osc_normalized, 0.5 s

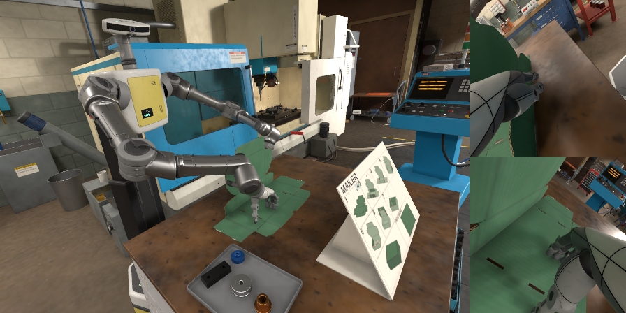R 685 -163 868, -5 3 -100, 36 93 1, 91, tips 10 -2 134, 25 104 135, 6 107 135, -11 105 131. L 614 113 883, -1 -6 -100, 27 96 -6, 38, tips 30 -104 101, 28 -151 109, 5 -165 111, -21 -156 106. Base. Camera 867 -887 1404, -33 87 -36, 94 32 -9

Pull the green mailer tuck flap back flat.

[0.000, 0.002, 0.000, 0.000, 0.000, 0.000, -0.46, 0.000, 0.000, 0.000, 0.000, 0.000, 0.000, -0.002, -0.009, -0.005, 0.000, 0.000, 0.000, -0.021, 0.634, -0.072, -0.055, 0.028, -0.112, 0.27, 0.000, 0.000, 0.000, 0.000, 0.000, 0.000, 0.000, 0.000, 0.000, 0.022, -0.008, -0.004, 0.000, 0.000, 0.000]
